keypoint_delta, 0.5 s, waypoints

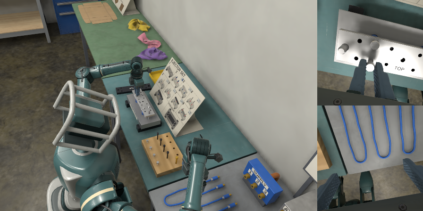R 173 893 532, 0 100 0, 40 0 -92, 110. L -83 995 1175, -1 100 0, 38 1 -92, 15. Base. Camera 1140, 3 68 73, 100 -5 0

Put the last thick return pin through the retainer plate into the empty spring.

R500500500 L500517500494499513505499487 B500500500
